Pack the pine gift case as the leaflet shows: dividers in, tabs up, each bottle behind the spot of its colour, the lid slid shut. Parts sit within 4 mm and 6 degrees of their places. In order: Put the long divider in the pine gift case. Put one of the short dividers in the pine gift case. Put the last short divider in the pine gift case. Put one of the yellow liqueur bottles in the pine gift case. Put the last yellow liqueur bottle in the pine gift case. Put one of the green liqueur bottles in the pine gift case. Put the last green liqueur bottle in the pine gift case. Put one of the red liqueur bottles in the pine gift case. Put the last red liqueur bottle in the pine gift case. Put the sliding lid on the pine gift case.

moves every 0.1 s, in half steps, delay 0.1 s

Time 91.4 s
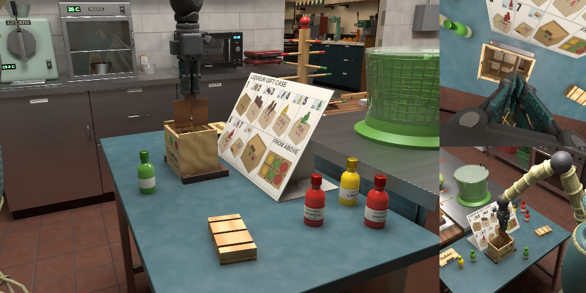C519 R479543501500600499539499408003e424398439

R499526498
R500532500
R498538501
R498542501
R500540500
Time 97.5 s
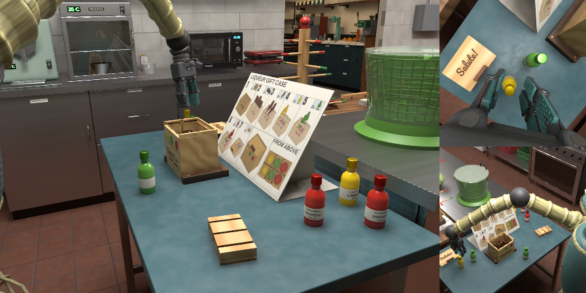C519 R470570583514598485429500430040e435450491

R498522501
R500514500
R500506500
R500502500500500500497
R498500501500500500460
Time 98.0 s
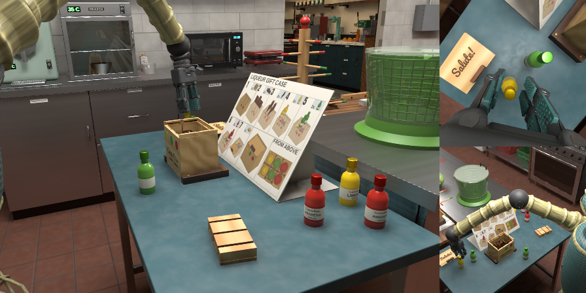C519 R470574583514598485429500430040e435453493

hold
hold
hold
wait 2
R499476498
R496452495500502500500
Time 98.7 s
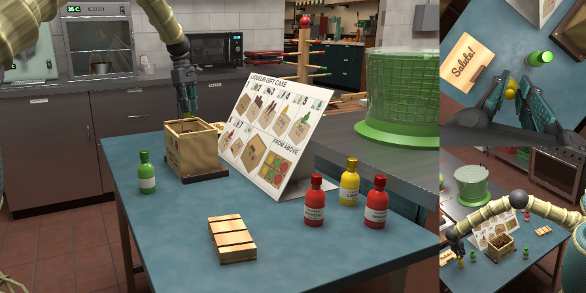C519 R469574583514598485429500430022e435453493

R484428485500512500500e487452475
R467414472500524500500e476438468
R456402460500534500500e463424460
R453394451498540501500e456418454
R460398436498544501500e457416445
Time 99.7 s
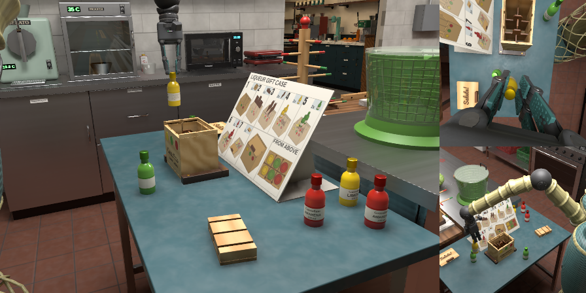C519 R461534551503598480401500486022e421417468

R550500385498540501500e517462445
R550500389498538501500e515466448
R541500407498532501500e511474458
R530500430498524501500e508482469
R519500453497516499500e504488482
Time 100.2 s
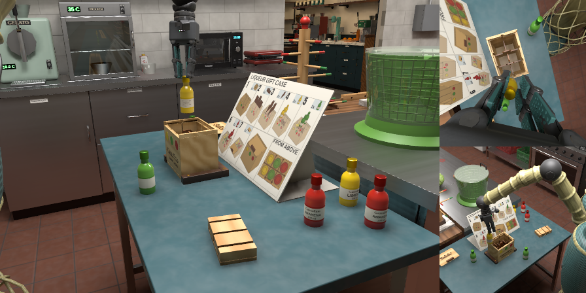C519 R474534523496598480402499519022e424407454

R511500473499510498500e502492489
R507498485500506500500e500496494
R504498492e501500497
Re501500497
R499500498
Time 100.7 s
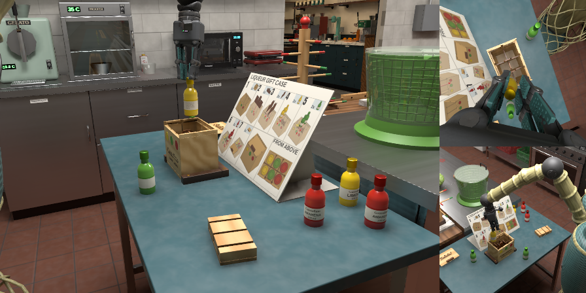C519 R476535517494598480403500526022e425405451

hold
hold
hold
R499514498501500497500
R499530496
R497536497
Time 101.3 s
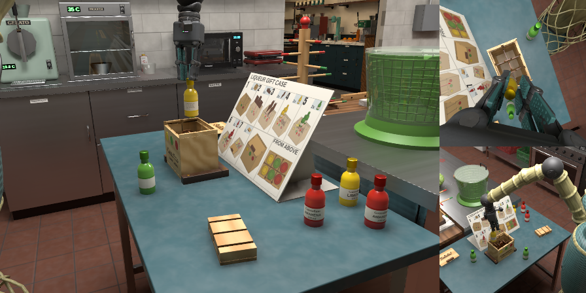C519 R476536517495598480403500526022e424405451

R500534500
R500536500
R498540501e516514515
R498542501
R500544500
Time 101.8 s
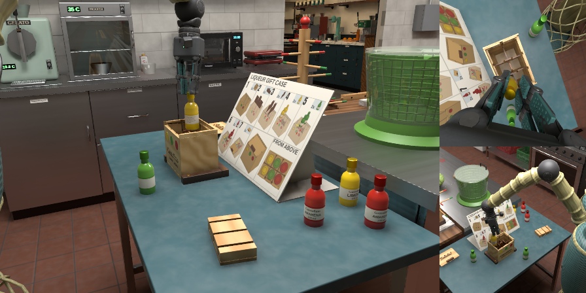C519 R476547517495598480403501526022e427409456

R500548500
R500550500
R499556498
R500556500e521526524
R498546501
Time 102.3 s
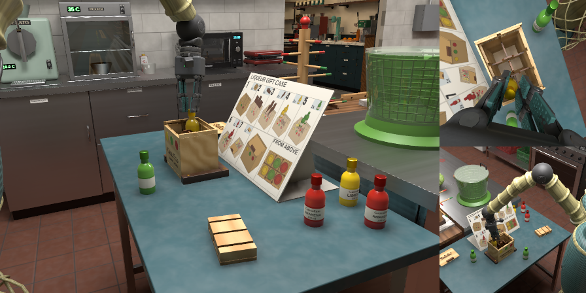C519 R476561516495598480403500526022e431415463

R498534501
R498524501
R500518500
R500514500
R500512500
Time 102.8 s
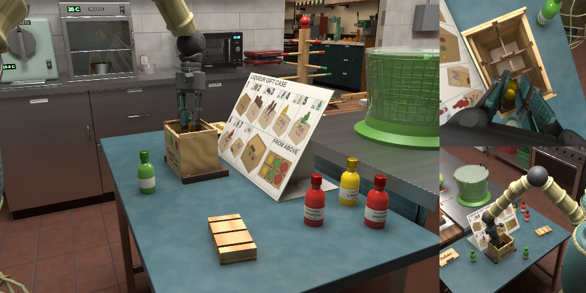C519 R476570517495598480403501526022e434420467

hold
R500500500
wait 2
R500500500500500500510
R500498500500500500505
hold
R500492500
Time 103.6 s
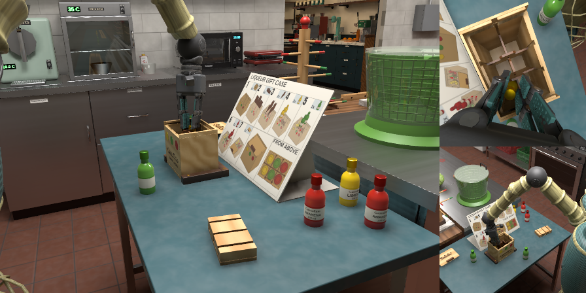C519 R476572517495598480403500526022e434421468

R498474501
R501454496500498500506e491474474
R516448473500490500500e502466459
R537456449500478500503e517464447
R555478423500464500500e535468443
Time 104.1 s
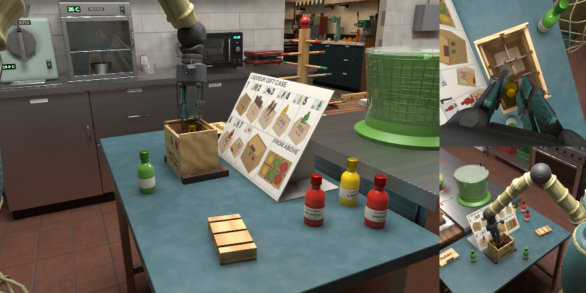C519 R479563513496598480402501521030e433416463

R568494406500454500500e547474436
R573500395500452500500e555478434
R573500395499452498505e554480430
R573500395499450498500e553482428
R574500397497450499500e552484426
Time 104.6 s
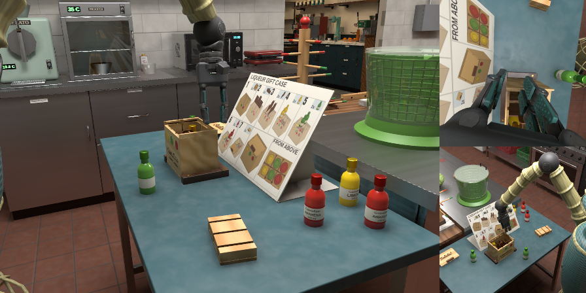C519 R498561487505598481402501478036e446409445

R572500398497452499500e551488422
R574500397499450498504e549490417
R573500395499450498500e548492413
R573498395499452498503e548494409
R574500397497452499500e546500403
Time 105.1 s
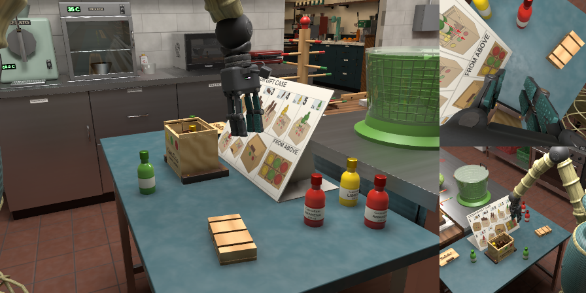C519 R518561460513598485423501437042e461406422

R574500397497450499500e545504395
R573500395499450498500e545508387
R576500397499450498505e543512376
R578500404499448498500e543524370
R583500417499446498500e545536363
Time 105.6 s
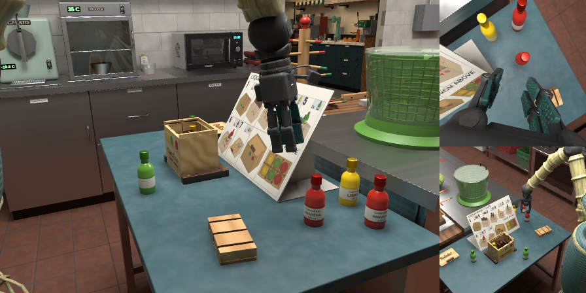C519 R539561432518598493460501408048e475407391

R586502444499444498500
R588502473497442497500e543550419
R590502508497440497500e549556447
R588502543499442498503e560570453
R582502570499446498500e568580471
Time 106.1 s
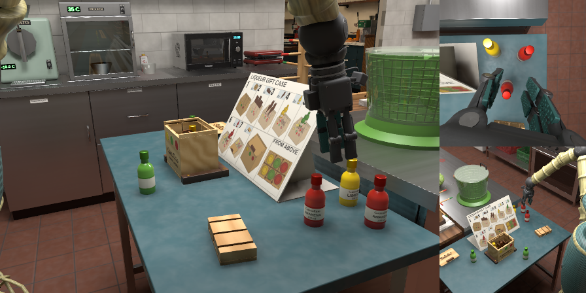C519 R562562425520598503514500401048e488421362

R574504584499450498500
R560504580501460497500
R542502566501470497500
R524496544501480497500e526534508
R512494528501488497500
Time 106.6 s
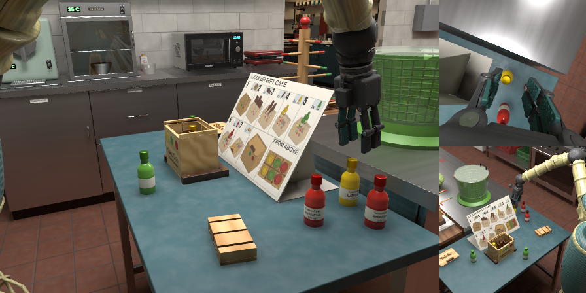C519 R579563444518598510550500413051e504439360

R506496517
R503500509502498499500
R503500503
hold
hold
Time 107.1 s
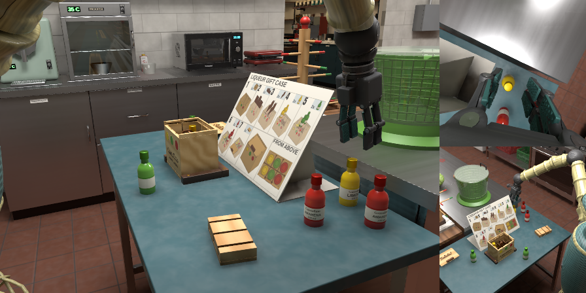C519 R580563447518598511553500415051e506442361

R497498503
hold
hold
hold
hold
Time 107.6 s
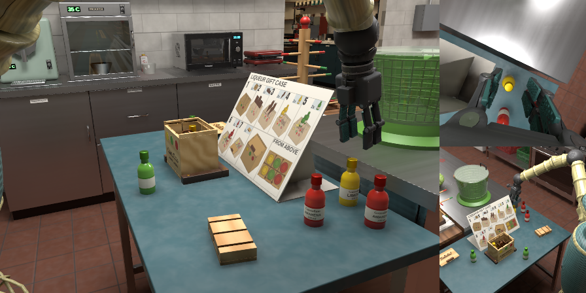C519 R580563447518598511553500415051e506442361

R497518503500498500488
R496536508500498500487
R498542505
R499538503
R498528501e510512509
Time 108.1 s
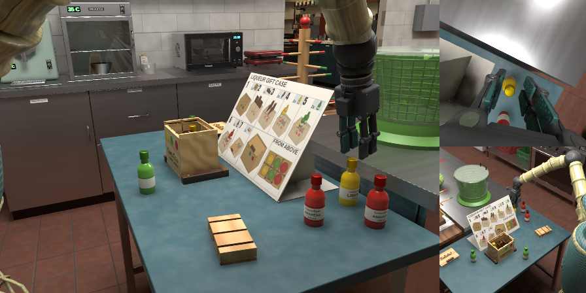C519 R580570448517598511554500416038e508444364

R496516501e508510504
R498506501e503506501
Re501502502
R498498501
R498498501500500500462
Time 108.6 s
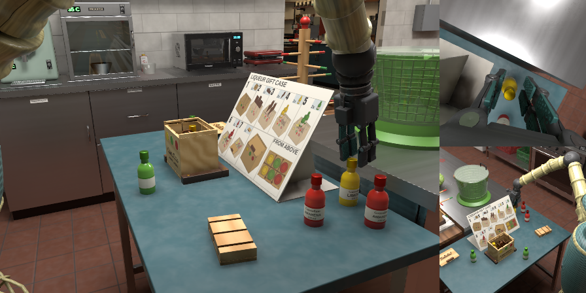C519 R580574448517598512554500416038e510446365

R498498501
hold
hold
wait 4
R496496501
hold
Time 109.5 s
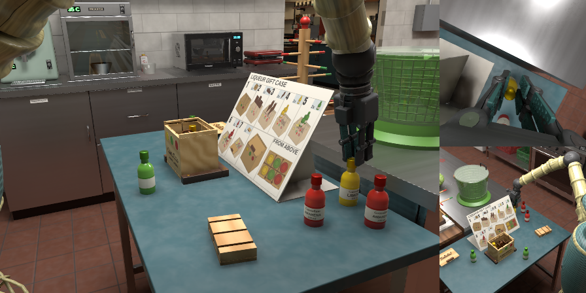C519 R580574448517598511554500416022e510446365

hold
hold
R502476495
R502456489500502500500e488486477
R490440482500504500500e477474472
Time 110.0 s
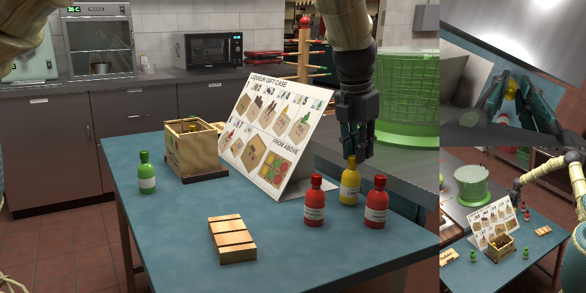C519 R581571447517598512554500416022e509446364

R472432480498508501500e467458472
R448422480498514501500e451438475
R427418479498518501500e435422479
R414412480500520500500e423416481
R414412480498522501500e421420481
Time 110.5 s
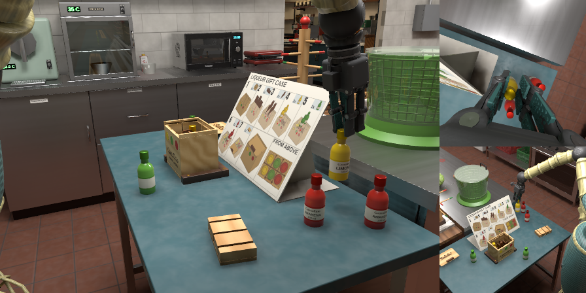C519 R569552441519598510543500410022e498432357

R425428486498520501500e425426503
R439448494498516501500e421418545
R446458498498514501500e411410578
R437456508498516501500e403412592
R417450523500522500500e394420597
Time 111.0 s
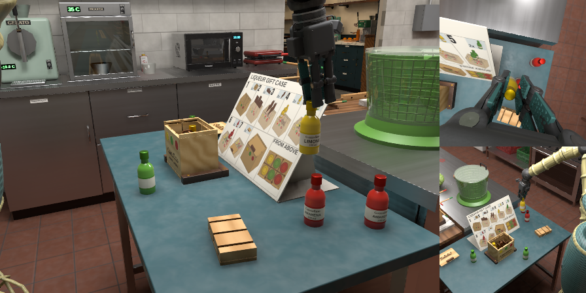C519 R551536438520598506528500404022e475409363

R405454538500524500500e392432598
R403468556498526501500
R407484571499526503500
R412498582499524503500
R416504587501522502500e444488592
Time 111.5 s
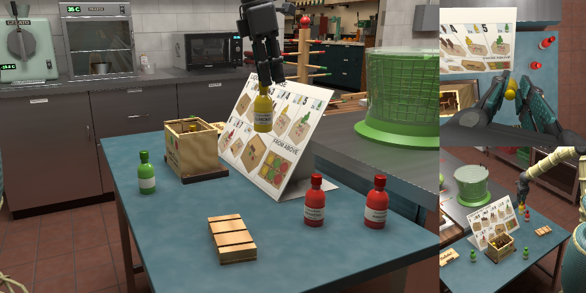C519 R526528452521598501505500400022e448393389

R416506591501522502500e447494589
R418506591500522500500e446498587
R418508591500522500500
R418508593501522502500
R418508593501520502500
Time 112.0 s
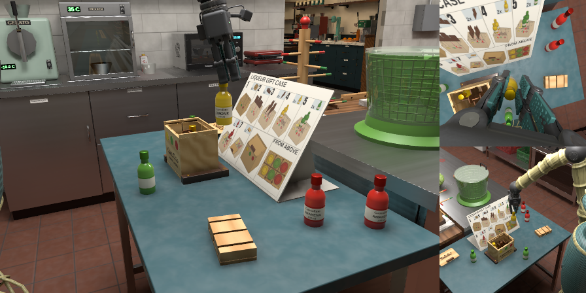C519 R504530476521598496484500401022e431391414

R418508593501520502500
R418508591501522502500e443516571
R420508590500522500500e443520567
R421508588500520500500
R429506580501518502500
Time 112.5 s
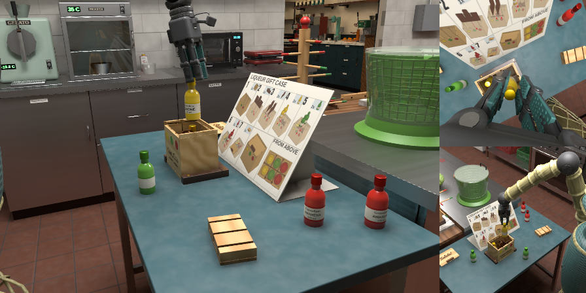C519 R482533500520598492464500407022e414395435

R444506562501516502500e469516539
R460504544503512501500e491508518
R477500525e508502504
R486498515501502502500e514500497
R493500509500502500500e508500499
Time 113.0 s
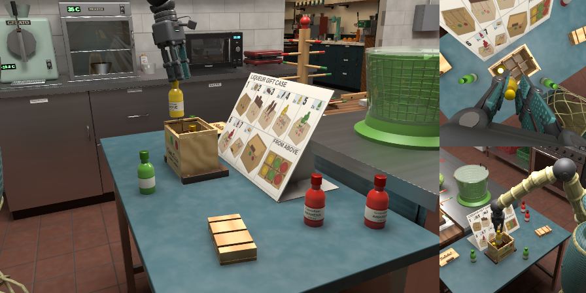C519 R470534513519598490454500411022e406399444

R496500506500502500500e504500501
R497498503e511498496
Re514498493
hold
hold
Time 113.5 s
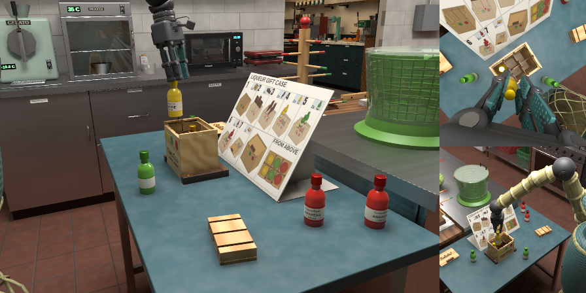C519 R469534514518598490453500411022e408399444

hold
hold
hold
R499500498
R499500498
hold
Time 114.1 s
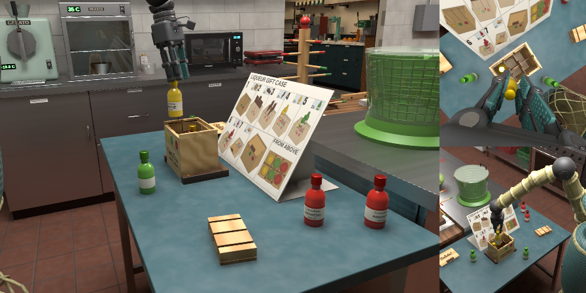C519 R469534514518598490453500412022e409398444

hold
R500514500
R501530502501500497500
R501538502
R500538500
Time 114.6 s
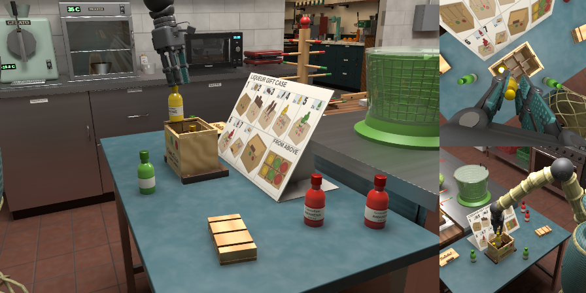C519 R470539514519598491453501412022e409400446

R499538498
R500538500
R498542501
R498546501e512520528
R498548501e514522529
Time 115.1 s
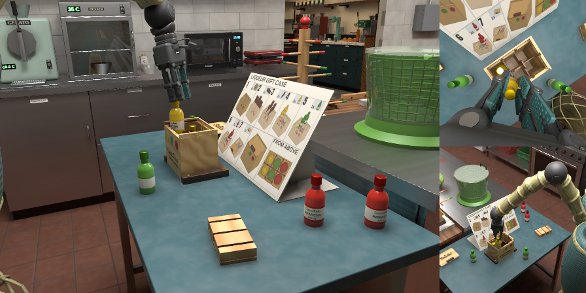C519 R470551514520598491453501412022e410404453

R499550498e517522530
R499556498e533524527
R498558501500502500500e539526526
R500550500e526524525
R500534500500500500500e512520521
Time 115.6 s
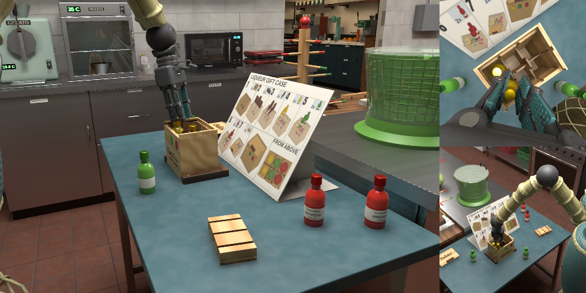C519 R470566514519598490453501412022e417411461

R497524499e506514517
R497518499e505512513
R499516498e504510511
R500514500e503508508
Re501504504
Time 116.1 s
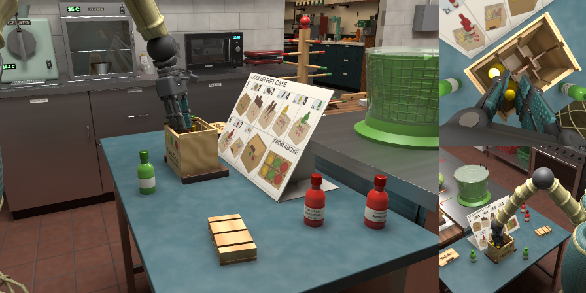C519 R470572514520598490453501412022e419415466

hold
hold
R500500500500500500510
R500500500500500500505
R500498500
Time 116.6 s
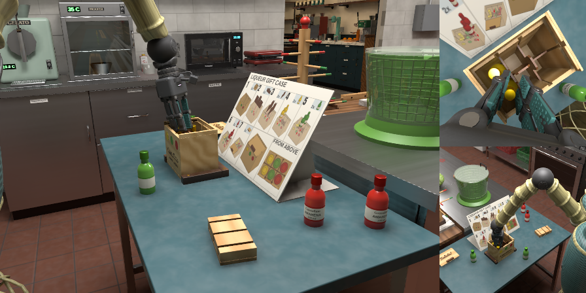C519 R470572514520598491453501412025e419415466

R497494499
R498478501
R497460497
R490452478502494506500
R478454455502488512508
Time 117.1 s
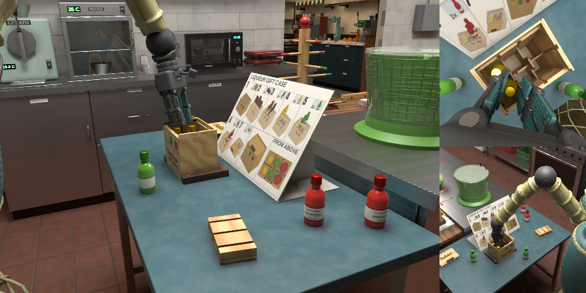C519 R469567513519598491454501411027e417412463

R466474427505480520500e567450402
R456494405507474525512e598458387
R450502395508470529500e610468378
R447504393506470530505e611480378
R447504398506472528500e610494380
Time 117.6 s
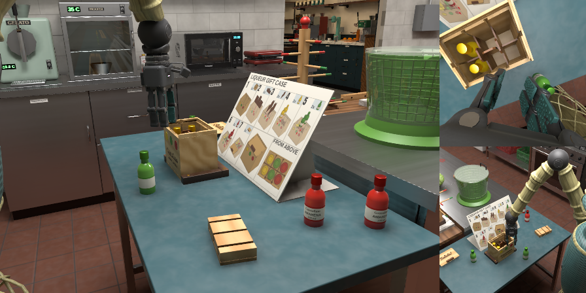C519 R458562490500600499474499403044e436401437

R451502405505474526500
R463502426505478520500
R473502448503486514503
R482502468500490511500
R490500482500494506500
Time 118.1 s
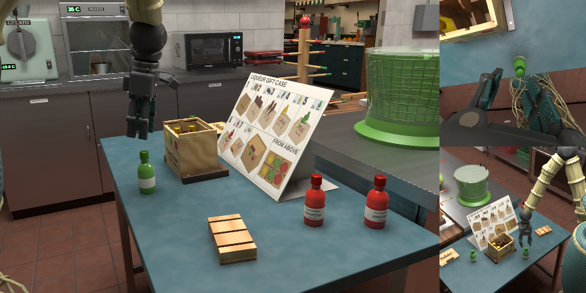C519 R448563470482598501494500400049e458401411

R496500489
R497500492499498503500
R497500497
hold
hold
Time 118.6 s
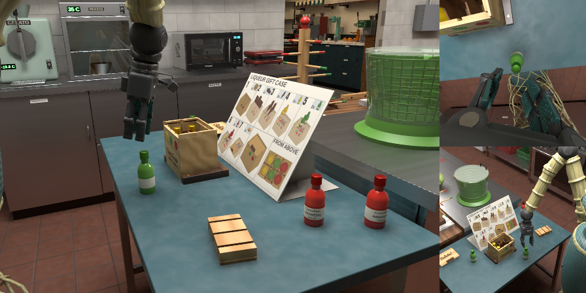C519 R447563467479598501496500400049e462402408

hold
R497520499500500500490
R499540498500500500489
R500546500
R500540500
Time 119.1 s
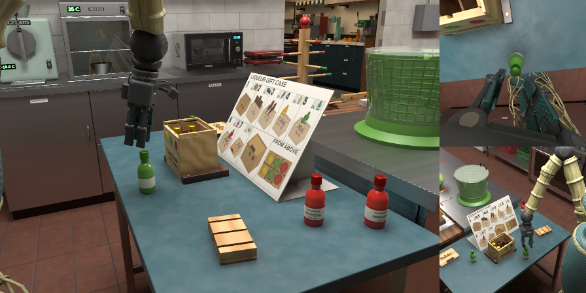C519 R447568467479598500496500400038e463404412

R499528498
R499518498
R500510500
hold
hold
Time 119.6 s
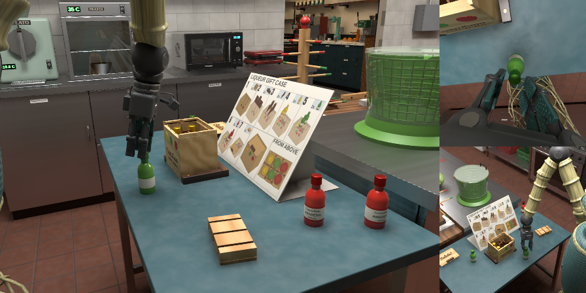C519 R447574467479598500496500400038e466407419

R498498501502500499462
hold
hold
hold
hold
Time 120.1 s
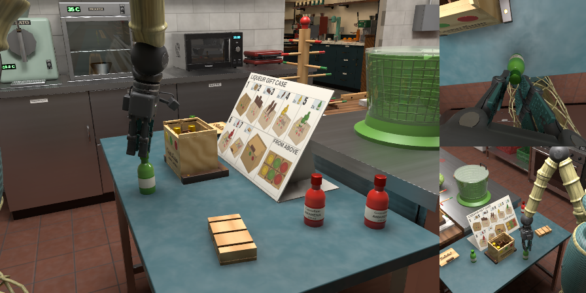C519 R447574467479598501496500400022e466407419

hold
R500478500e496490478
R501456504e488478455
R507434519500494500500e484474444
R513420536500488500500e484478444
R519408553500484500500e489482445
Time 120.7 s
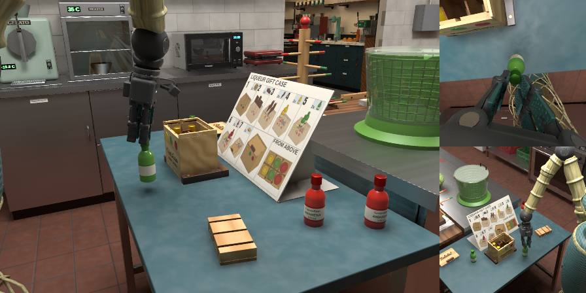C519 R448564470479598500499500400022e464404411

R524402562500482500500e493488451
R527400565500480500500e497494463
R532406567500478500500e507502478
R550422574502476499500e521512499
R566442578502476499500e533522520
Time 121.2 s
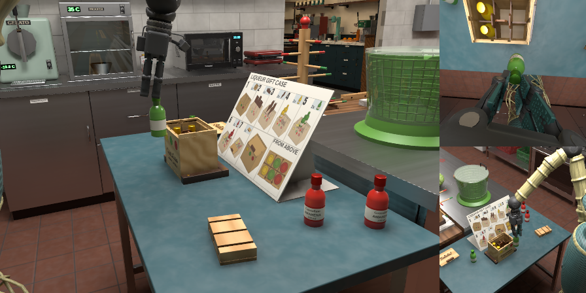C519 R456538487480598496518499402022e462401400

R578470576500476500500e543534538
R582494570500478500500e546540545
R572508553502484499500e540536541
R553512536502488499500e530528530
R531510521e518518521
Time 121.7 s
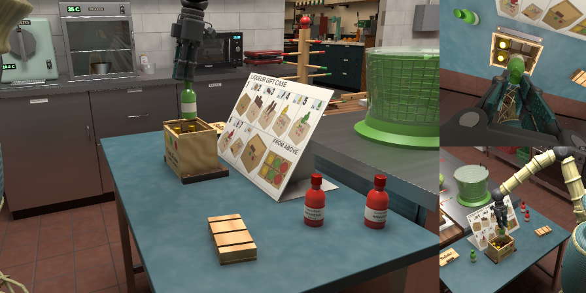C519 R476534505480598492537500407022e473409409

R517506511501496497500e508510512
R509502507
R503502503
R503500501
hold
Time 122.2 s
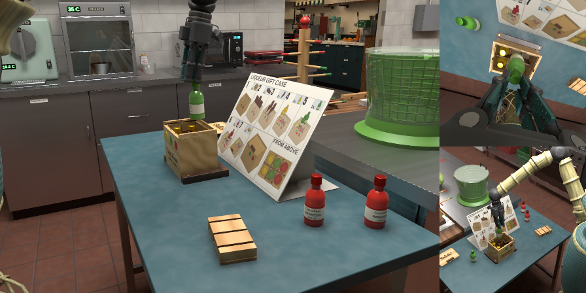C519 R480535508481598492539500408022e476412412

hold
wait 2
R496514501501498502500
R494530502
R497540503501498502500
R499538503
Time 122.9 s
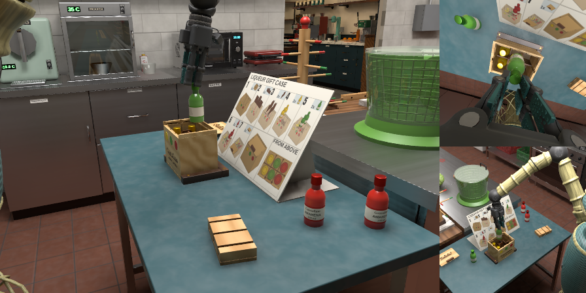C519 R479538508480598492540501408022e477414414

R499538498
R499538498
R500540500e514518516
R500544500
R500548500
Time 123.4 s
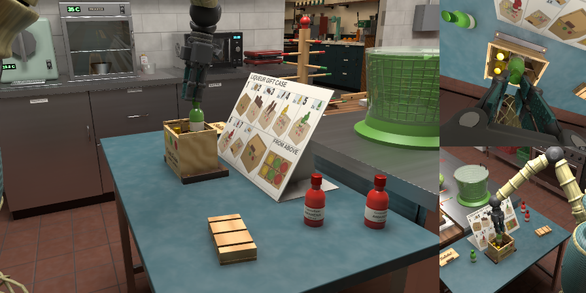C519 R479550508480598492540501409022e480418419

R498552501
R498556501
R500558500
R500548500e516524520
R499534498
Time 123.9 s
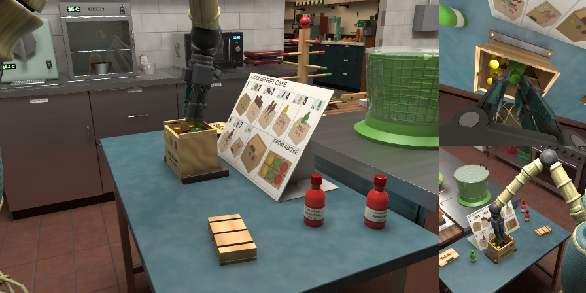C519 R479565508480598492541501409022e483424427

R499524498
R498518501
R498516501
R498512501
R500506500
